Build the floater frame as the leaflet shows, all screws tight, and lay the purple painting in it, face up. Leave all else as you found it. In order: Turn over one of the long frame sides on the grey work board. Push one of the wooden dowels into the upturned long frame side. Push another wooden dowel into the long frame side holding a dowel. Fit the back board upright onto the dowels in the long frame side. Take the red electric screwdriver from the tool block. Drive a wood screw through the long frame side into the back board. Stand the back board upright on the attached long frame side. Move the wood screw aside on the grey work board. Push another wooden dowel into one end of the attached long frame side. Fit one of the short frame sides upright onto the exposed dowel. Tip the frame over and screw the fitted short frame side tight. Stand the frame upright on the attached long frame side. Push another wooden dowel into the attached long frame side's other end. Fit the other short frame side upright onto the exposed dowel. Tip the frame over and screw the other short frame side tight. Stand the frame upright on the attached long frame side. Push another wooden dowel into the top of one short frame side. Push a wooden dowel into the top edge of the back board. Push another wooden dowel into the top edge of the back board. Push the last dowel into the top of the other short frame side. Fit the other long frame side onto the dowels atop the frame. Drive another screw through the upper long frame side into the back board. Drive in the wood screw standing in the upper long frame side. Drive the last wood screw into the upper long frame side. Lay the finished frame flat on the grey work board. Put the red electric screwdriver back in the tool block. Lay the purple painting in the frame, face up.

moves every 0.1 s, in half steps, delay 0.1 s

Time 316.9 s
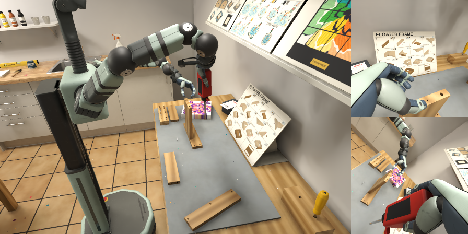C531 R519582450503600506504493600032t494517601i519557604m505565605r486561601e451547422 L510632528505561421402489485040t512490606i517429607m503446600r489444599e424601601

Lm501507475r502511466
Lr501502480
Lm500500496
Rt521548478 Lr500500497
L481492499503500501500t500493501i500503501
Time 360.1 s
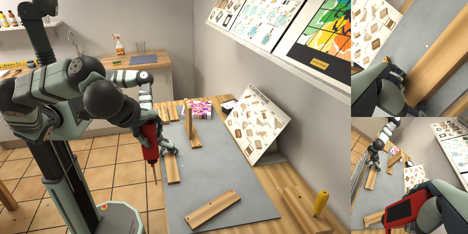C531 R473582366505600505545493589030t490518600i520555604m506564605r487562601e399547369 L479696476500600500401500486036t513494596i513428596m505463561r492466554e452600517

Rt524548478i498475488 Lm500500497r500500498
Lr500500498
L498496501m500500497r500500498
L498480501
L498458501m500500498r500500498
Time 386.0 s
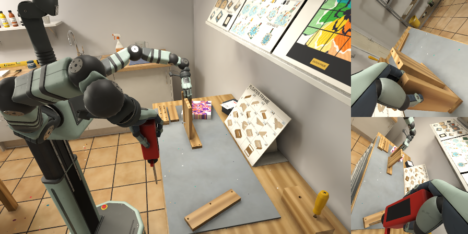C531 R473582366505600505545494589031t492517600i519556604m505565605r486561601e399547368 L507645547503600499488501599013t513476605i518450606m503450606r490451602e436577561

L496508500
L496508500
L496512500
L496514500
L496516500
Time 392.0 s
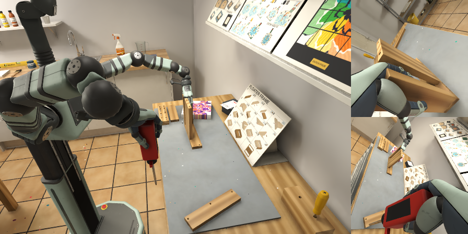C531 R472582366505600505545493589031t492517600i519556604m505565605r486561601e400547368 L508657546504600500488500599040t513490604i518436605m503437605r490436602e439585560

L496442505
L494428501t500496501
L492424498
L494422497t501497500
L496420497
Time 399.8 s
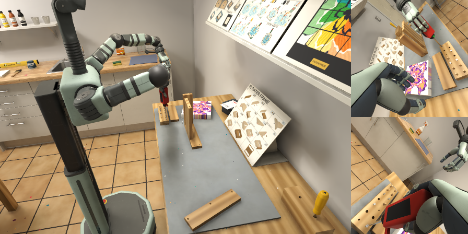C531 R470645559498600509486491599031t492517600i519556604m505565605r486561601e474577463 L473627629504600501445501584036t513485605i518436605m503436605r489436603e402569607

hold
hold
hold
R498498496
R498502496
R498506496
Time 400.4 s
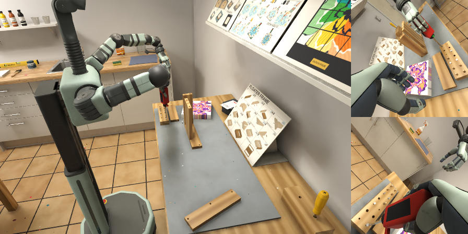C531 R470645559498600509486491599031t492517600i519556604m505565605r486561601e475577463 L473627629504600501445501584036t513485605i518436605m503436605r489436603e402569607

R498508496
R498508496
R498510496
hold
hold
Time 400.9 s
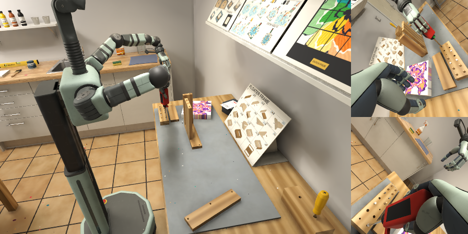C531 R470646559499600509486490598031t492517600i519556604m505565605r486561601e475578463 L473627629504600502445501584036t513485605i518436605m503436605r489436603e402569607

hold
hold
R500506496
hold
hold
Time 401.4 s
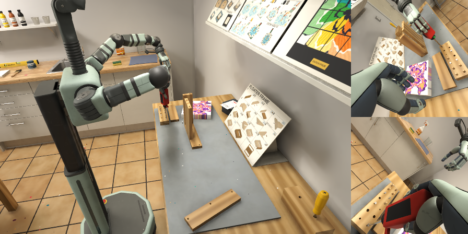C531 R470647559499600509485491599031t492517600i519556604m505565605r486561601e475579463 L473627629504600501445501584036t513485605i518436605m503436605r489436603e402569607

hold
R500508496498500501500
hold
hold
hold
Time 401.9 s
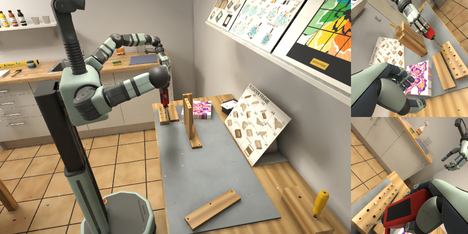C531 R470647559498600509485491599031t492517600i519556604m505565605r486561601e475579464 L473627629504600502445501584036t513485605i518436605m503436605r489436603e402569607

R499504494
R499500494
R500488496
R498476496
R496458497
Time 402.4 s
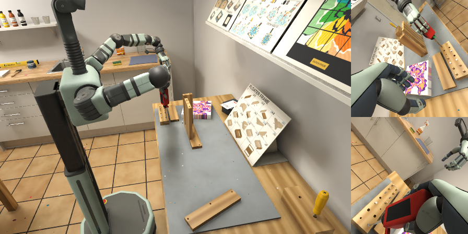C531 R470647558498600508485492599031t492517600i519556604m505565605r486561601e475578463 L473627629504600501445501584036t513485605i518436605m503436605r489436603e402569607

R495450496t524548477r503491497
R498454496
R498466496
R499480498
R499490498
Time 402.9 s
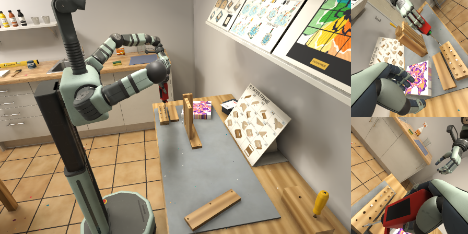C531 R470637558498600508486492599032t493517601i519556604m505565605r486560601e473572462 L473627629504600502445501584036t513485605i518436605m503436605r489436603e402569607

hold
hold
R507484471 L498472492495494503500t500501500i500499500m500499500r500499500
R521470446 L501450486488486507500
R534460420502504499500e507486428 L513454452485478510500
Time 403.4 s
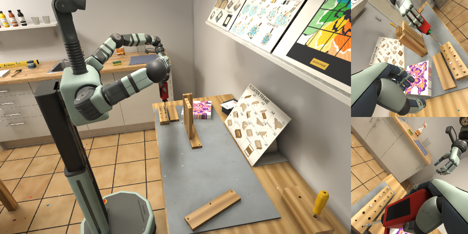C531 R470636557498600508485492599032t493516601i519556604m505565605r486560601e473571461 L473626630503600500444502583037t513485605i518436605m503436605r489436603e402568607

R539454408e504488418 L526474418482474512500
R543450402500504500500 L533488401480474513500
R542450405500504500500 L533496401479474511500
R541452407500504500500 L531500402479474511500
R540452410500504500500 L533500401479474511500
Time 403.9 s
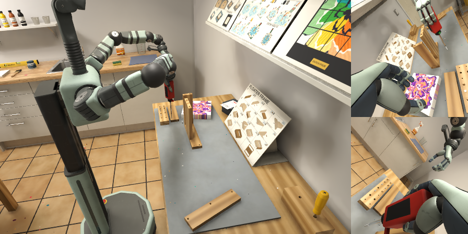C531 R481624534499600509489491599032t493516601i519556604m505565605r486560601e472567438 L480619610494598483427507568038t512486605i518435605m503435605r489435602e400565606

R541450407500504500500 L534500398479474511500
R542452405498504501500 L534500398479474511500
R543452402500504500500t522549477r503492498e478496442 L533500396479472511500
R542452405500504500500e477498449 L534498398479474511500
R541450407 L532500399479474511500
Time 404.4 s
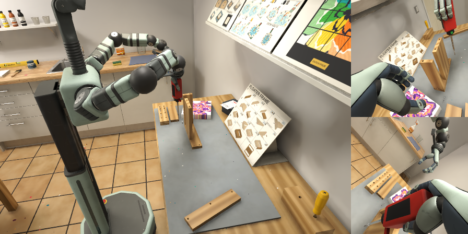C531 R492612510499600509492491599032t493517601i519556604m505565605r487560601e466564419 L489620583490592463412509546038t512486605i518435605m503435605r489435602e401567606

R539450408499504498500 L533502401479474511500
R539450408499504498500 L533500401479472511500
R539452408500504500500 L530500400479474511500e536522487
R541450407500504500500 L530500400479474511500e541522483
R541450407 L531502402479474511500e543522479
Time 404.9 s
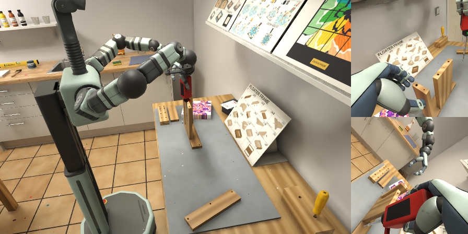C531 R503600486499600509496490599031t493517601i519556604m505565605r487561601e458561409 L498619556492582444403505523038t512486605i518435605m503435605r489435602e408571604

R542450409497504499500 L531506406479472511500
R540450410497504499500 L526516413479472511500
R541450412499504498500 L517542439477472512500
R539450413499504498500 L506568465479474511500
R532458428 L501572488482478509500
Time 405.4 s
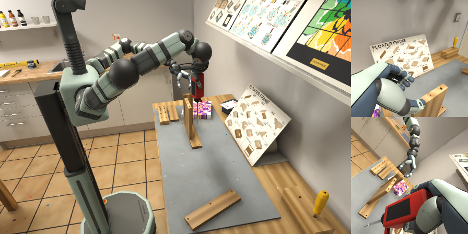C531 R515588461499600510499490600031t493517601i519556604m505565605r487561601e454552412 L506624532499569428400496498038t512486605i518435605m503435605r489435602e418577599

R523466449496502497500 L497560499486484508500
R511480474 L495536503493490504500
R500490491
hold
hold
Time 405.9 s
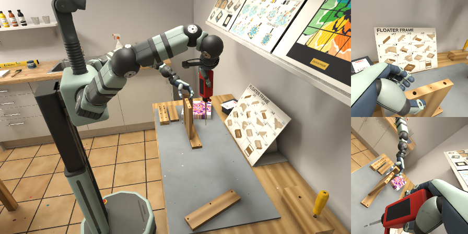C531 R521582449500600509501491600031t493517601i519556604m505565605r487561601e454548420 L507636531504562421402489486038t512486605i518435605m503435605r489435602e420585600

hold
hold
R496496505 L497498504
R495496507e508504511 L498498505
R492498507e509504509 L498498505
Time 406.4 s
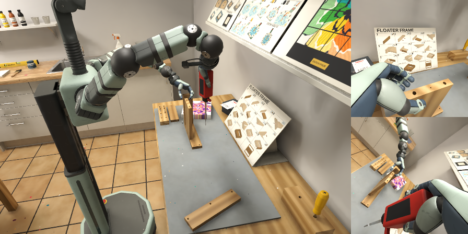C531 R520582449500600509501491600031t493517601i519556604m505565605r487561601e454548420 L507636531504562422402489486038t512486605i518435605m503435605r489435602e420585600

hold
hold
hold
R496496502 L500506496497500499500
L504512491497498499500
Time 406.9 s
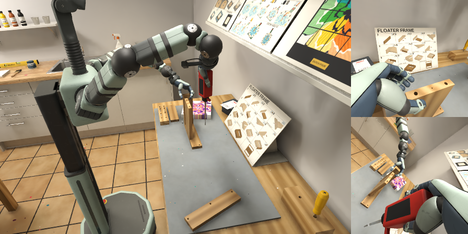C531 R520582450500600509501491600031t493517601i519556604m505565605r487561601e455548420 L507636531504562422402489486038t512486605i518435605m503435605r489435602e420585600

L505520479
L503524471t500498500i500502500m500502500r500502500
L500522470t500495500i500505500m500505500r500506500
L498516476t500495500
R494496501 L495508487t500495500i500505500m500505500r500506500
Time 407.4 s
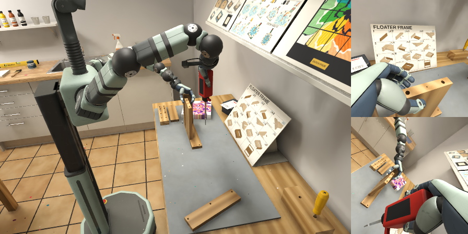C531 R520582450500600509501491600031t493517601i519556604m505565605r487561601e455548421 L509641526505561421402489485035t513484605i518437605m503437605r489437603e423588597

L496502497t500495500i500505500m500505500r500506500
Lt500496500i500505500m500505500r500506500
Lt500495500i500505500m500505500r500506500
Lt500495500i500505500m500505500r500506500
Lt500495500i500505500m500505500
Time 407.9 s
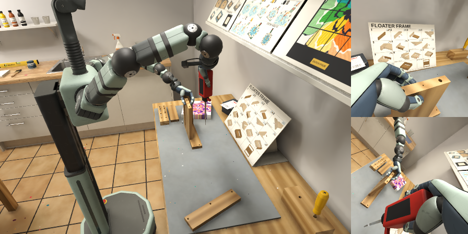C531 R520582450500600509501491600031t493517601i519556604m505565605r487561601e455548421 L509643524505561421402489485020t513478605i518445605m503445605r489446603e424589596

Lt500501500i500505500m500505500r501501499
Li500505500m500501500
Lt500500499i500505500
Lt501489498i500503499m500503499r500501499
Lt502475492i499510496m501507497r500502499
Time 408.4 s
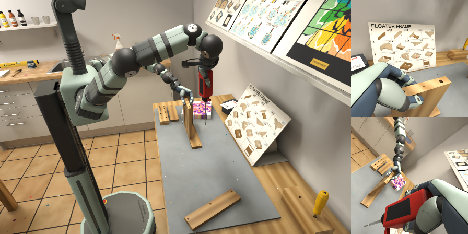C531 R520582450500600509501491600031t493517601i519556604m505565605r487561601e455548421 L509643524505561421402489485017t512479605i518451606m503448606r490448602e424589596

Lt504464484i499517491m501511495r500504499
Lt505464482i498520490m501512494
Lt505464482r500505498
L496496500r500505498
hold
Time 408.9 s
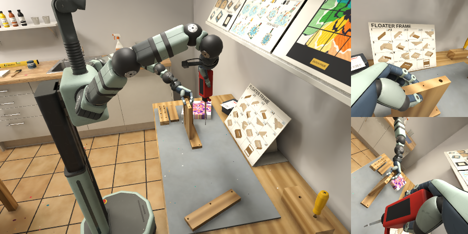C531 R520582450500600509501491600031t493517601i519556604m505565605r487561601e455548421 L509643524505561421402489485012t512475605i522452605m504449605r490448602e424589596

L494498501i495520490
hold
L496498500
hold
L486498499500500496500
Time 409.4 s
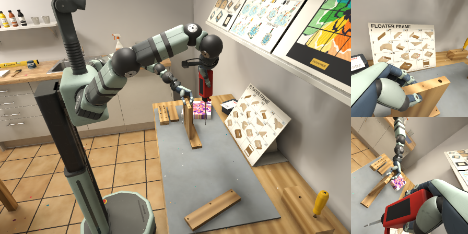C531 R520582450500600509501491600031t493517601i519556604m505565605r487561601e455548420 L508642524505561421402490485012t511475605i519451605m504449605r489448602e424589596

L466500496501500486500
L444502494505500475500
L429506491505500468500t508465482e460534540
L423510487505500463500e457544539
L420516486504500461500
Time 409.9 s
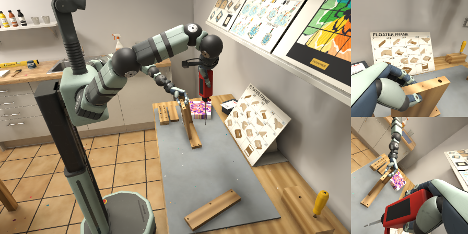C531 R520582450500600509501491600031t493517601i519556604m505565605r487561601e455547420 L500643522515561422401506485012t511475605i519451605m504449605r489448602e418592602

L422520485504500461500
L423524484505500463500
L423528483505502463500
L423532484506502460500
L427536487506500460500
